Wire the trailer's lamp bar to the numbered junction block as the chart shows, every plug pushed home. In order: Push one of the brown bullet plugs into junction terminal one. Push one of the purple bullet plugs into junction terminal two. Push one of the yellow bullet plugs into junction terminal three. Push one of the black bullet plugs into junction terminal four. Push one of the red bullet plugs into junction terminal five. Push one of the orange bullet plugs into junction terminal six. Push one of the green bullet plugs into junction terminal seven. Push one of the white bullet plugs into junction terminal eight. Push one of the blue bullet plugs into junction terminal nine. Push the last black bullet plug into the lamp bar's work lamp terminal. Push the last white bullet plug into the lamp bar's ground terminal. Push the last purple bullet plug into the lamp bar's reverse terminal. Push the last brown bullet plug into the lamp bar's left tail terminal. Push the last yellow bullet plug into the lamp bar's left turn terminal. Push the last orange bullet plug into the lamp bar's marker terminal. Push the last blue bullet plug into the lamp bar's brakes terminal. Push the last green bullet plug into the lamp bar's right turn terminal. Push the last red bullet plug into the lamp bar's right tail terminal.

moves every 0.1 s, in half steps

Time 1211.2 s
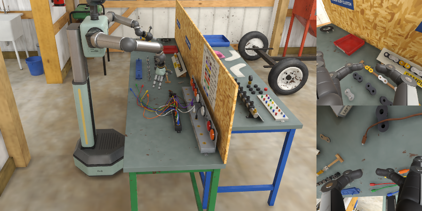C529 R509733772504595532454530417028t500476629i523601631m500522631r477602629e451639704 L497705954570547554562500421025t500523629i523398629m500480631r477397629e385650963

R526500504505530519500t500502500m500499500
R526500504505530519500
R526498504505530519500t500501500
R524498505504530518500
R524498505504532518500
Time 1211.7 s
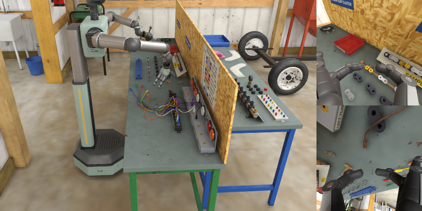C529 R516733774496593536427522435025t500478629i523601631m500521631r477602629e457641711 L497705954570547554562500421025t500523629i523398629m500480631r477397629e385650963

R523498503505532519500
R523500503505532519500
R523502503502530518500
R521504503502530518500
R515510503501530520500
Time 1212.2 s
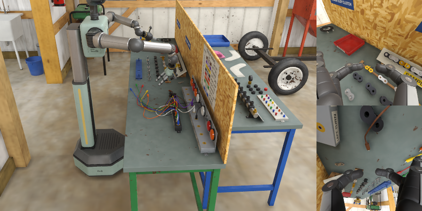C529 R523734775490591541409508460025t500478629i523601631m500521631r477602629e462645720 L497705954570547554562500421025t500523629i523398629m500480631r477397629e385649963

R511516502501530522500
R506522501501530520500
R504528499500530518500
R500534498501520512500
R497538497501508506500
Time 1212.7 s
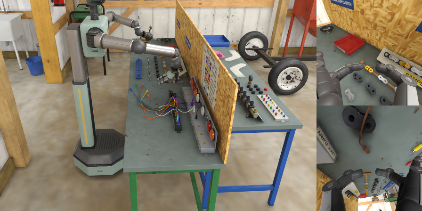C529 R526741776485588545402491485025t500478629i523601631m500521631r477602629e465651728 L497705954570547554562500421025t500523629i523398629m500480631r477397629e385649963

R496528499500502502500
R498508499
hold
hold
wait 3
R495498497
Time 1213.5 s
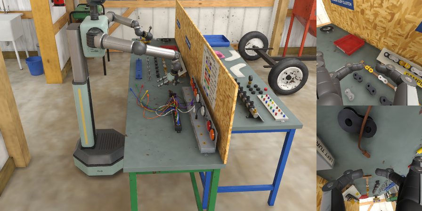C529 R525744776485588545402490486025t500478629i523601631m500521631r477602629e466653730 L497705954570547554562500421025t500523629i523398629m500480631r477397629e385649963

hold
hold
hold
R498520499500498500500
R498544500500494500500
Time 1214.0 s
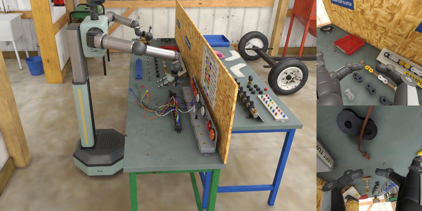C529 R525748775484588545402490484025t500478629i523601631m500521631r477602629e466654730 L497704953570547554562500421025t500523629i523398629m500480631r477397629e385649963

R498554500
R500552500500496498500
R498542499
R496530499
R495514497
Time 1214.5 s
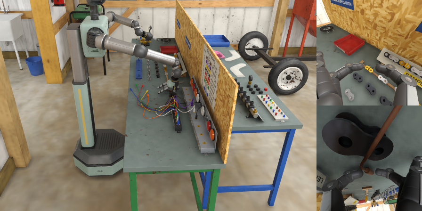C529 R525759776483588544402490482025t500478629i523601631m500521631r477602629e467662738 L497705954570547554562500421025t500523629i523398629m500480631r477397629e385649963

hold
hold
R497500503t500501500i500502498m500498500
R496502509t500504500m500495500
R493502512m500495500
R492502510t500504500m500495500
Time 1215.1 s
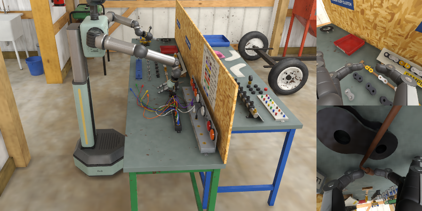C529 R525760777483588545402491482019t500480629i523600631m500517631r477602629e467662739 L497705954570547554562500421025t500523629i523398629m500480631r477397629e385649963

R493502506t500503500m500495500
R494502501t500503500m500495500
Rm500495500
Rt500498500m500499499
R495498497t500507496i500500499m500486491r500498502
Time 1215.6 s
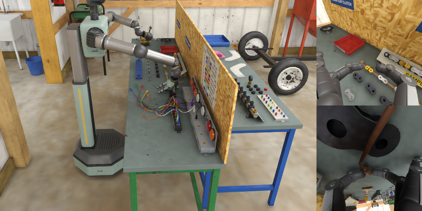C529 R525760778484588544402491482012t500483628i523600631m500513631r477602629e467662739 L497705954570547554562500421025t500523629i523398629m500480631r477397629e385649963

R495492497t500516490i500498502m500474480r500496504
R498484499t500519488i500495504m500472477r500494505
R496476499t500515490i500493505m500477483r500494505
R496466499t500514493i500492506m500480487r500494505
R495458497t500510494i500493505m500483490r500494505
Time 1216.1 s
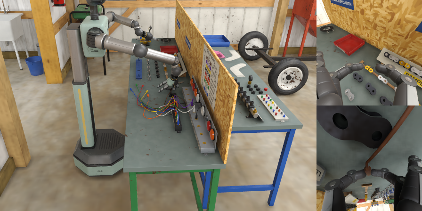C529 R525755778483588544402491482008t500485628i523592638m500510630r477596635e467659736 L497705954570547554562500421025t500523629i523398629m500480631r477397629e385649963

R495452497i500493504r500493505
R496452499500500502500t500510494i500497502r500493505
R498468499i500498501
Ri500497502r500496503
Ri500498501r500498501
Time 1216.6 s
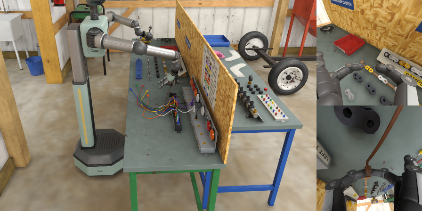C529 R525746778483588544402490482008t500485628i523586642m500511630r477588641e467654733 L497705954570547554562500421025t500523629i523398629m500480631r477397629e385649963

Ri500498501r500500499
R496494499500498498500
R496470499496492491500
R496446499492484483500i500498501
R495438497493478477500
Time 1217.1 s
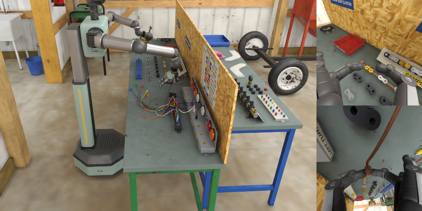C529 R525741778486590541403496476008t500485628i523584643m500511630r477583643e466650729 L497705954570547554562500421025t500523629i523398629m500480631r477397629e385649963

R496444499494474475500
R497454497496472474500
R498458499498472474500e485462471
R499458496500474473500e482468465
R501458494499476471500
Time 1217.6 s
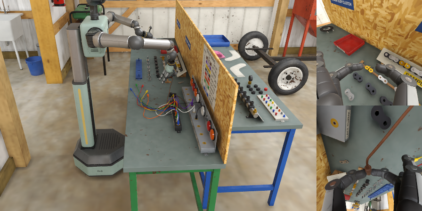C529 R525728778500593536414518453008t500485628i523583643m500510630r477583644e461639718 L497705954570547554562500421025t500523629i523398629m500480631r477397629e385649963

R502458491497478468500
R507458488494480466500
R518464479492486467500
R526474471490490465500
R533486467485492464500
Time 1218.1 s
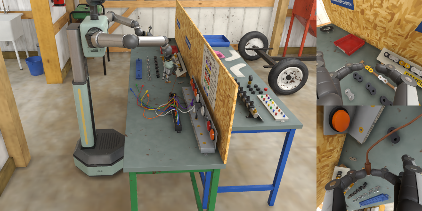C529 R530718774524592531431539438008t500485628i523583643m500510631r477583644e454635708 L497705954570547554562500421025t500523629i523398629m500480631r477397629e385649963

R535496465482494467500
R536498463480496468500
R537500465480496468500
R537500465478496468500
R535500465476498469500t500511493i500499500m500481487
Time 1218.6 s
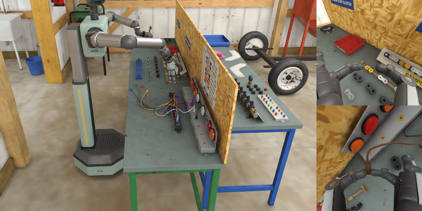C529 R541718764550585516448545427008t500485628i523583643m500510631r477583644e451635704 L497705953570547554562500421025t500523629i523398629m500480631r477397629e385649963

R535498465476500469500t500510494m500483489
R535500465475502471500t500511493i500499500m500481487
R535500467473504473500i500497501
R536500469471506474500t500513493i500496501m500479487e519498526
R536502469470506476500i500497501e524500533
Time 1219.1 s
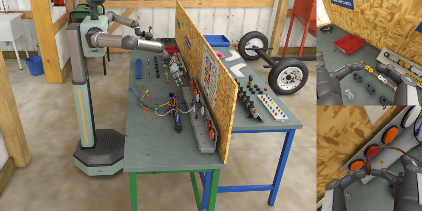C529 R552718754571570495457538418008t500485628i523579644m500510631r477583644e453636707 L497705953570547554562500421025t500523629i523398629m500480631r477397629e385649963

R536504469468508479500t500515491m500476483
R530518472465510484500t500513492i500498501m500480486
R522532480464512488500t500514492i500499501m500479485
R514542490465512492500t500516490m500475482
R507544496464514494500t500519488m500472478
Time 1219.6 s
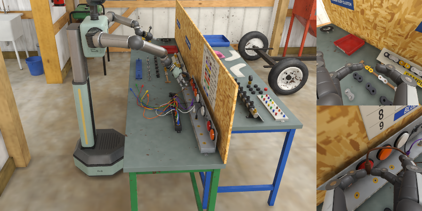C529 R560725748578555468453517413007t500485630i523577645m500510631r477583644e462641721 L497705953570547554562500421025t500523629i523398629m500480631r477397629e385650963

R500550500464512494500t500521485m500469474
R497554503466508494500t500523482m500467469
R496556501476504495500t500521485i500499500m500469474r500504497
R498552499489502496500t500518488i500496501m500473480r500503498
R497532497t500515491i500497501m500478485
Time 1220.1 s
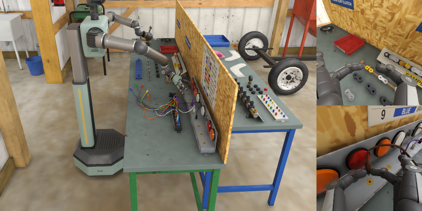C529 R560740748577541451447497415007t500485630i523575646m500510632r477583644e468656738 L497705954570547554562500421025t500523629i523398629m500480631r477397629e385649963

Rt500514491i500499500r500504497
Ri500502499m500479485r500505497
Ri500503499
R498494499
R497468497
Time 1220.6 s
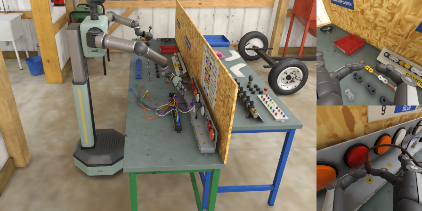C529 R560741748577541451447497415007t500485631i523576646m500510632r477585643e468657739 L497705954570547554562500421025t500523629i523398629m500480631r477397629e385649963

R497440497502500500500
R497414497513500501500i500501500r500503498
R493402496526502504500
R478412493534498504500t500516489m500477483
R457434494536494504500t500518487m500474480r500503498
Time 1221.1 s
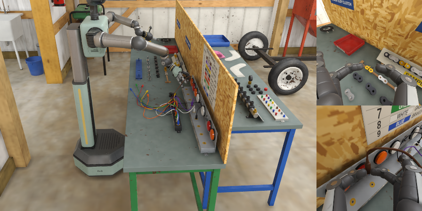C529 R558720748576549458448510415007t500485631i523578645m500510632r477585642e464642725 L497705954570547554562500421025t500523629i523398629m500480631r477397629e385649963

R441460495535494508500t500520485m500471476
R430484498534494513500t500522483m500468473
R423494498532498515500t500524480m500466468
R421498498533502519500t500526478m500464464
R421500498534506521500
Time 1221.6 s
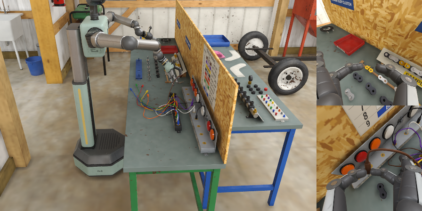C529 R540715748571568479448531420006t500485631i523577646m500509632r477586642e451636704 L497705953570547554562500421025t500523629i523398629m500480631r477397629e385649963

R421500498532508521500
R426500499531508519500t500527477m500464465e460492460
R428500499531510519500e460496462
R428500499530512522500e461504464
R430500498530512522500e462502468
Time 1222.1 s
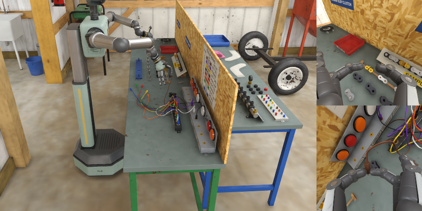C529 R520715748556583496435541436006t500485632i523577646m500509632r477586642e439636692 L497704953570547554562500421025t500523629i523398629m500480631r477397629e385649963

R434506497528514522500
R438514498524514525500
R451530499519516528500
R465546500511516530500t500525479i500499500m500467470r500502499
R480556501507518531500t500523483i500498500m500470476
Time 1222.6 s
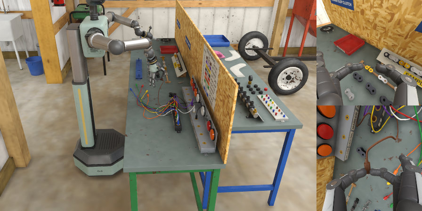C529 R505721748535594507418534454006t500485632i523577646m500509632r477586642e434638688 L497704953570547554562500421025t500523629i523398629m500480631r477397629e385650963

R490556500503520530500t500519486i500497501m500475481r500500499
R494554499501522531500t500517488m500479485
R496550499501524529500i500500501
R498546499498524525500i500501499r500496502
R498544500496526526500i500502499r500494503e549510550
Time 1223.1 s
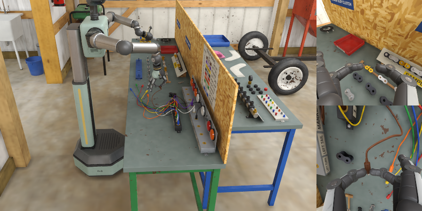C529 R503736748509600504404509474006t500485632i523575646m500509632r477585642e446642698 L497705953570547554562500421025t500523629i523398629m500480631r477397629e385650963

R498546500498526525500e545502551
R502550500499526523500e542508548
R501560498500520516500r500497501e532526542
R498566499502512510500e521536528
R497558497
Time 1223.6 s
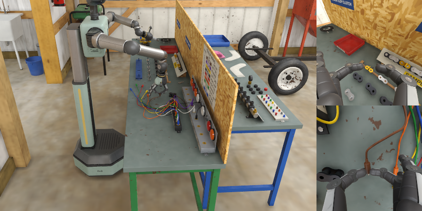C529 R503752749490599504401490494006t500485632i523577646m500509632r477578645e456647709 L497705954569547554562500421025t500523629i523398629m500480631r477397629e385650963

R497540497
R498522499500500500500
Rt500518487m500477483
Rt500517488m500478485
hold
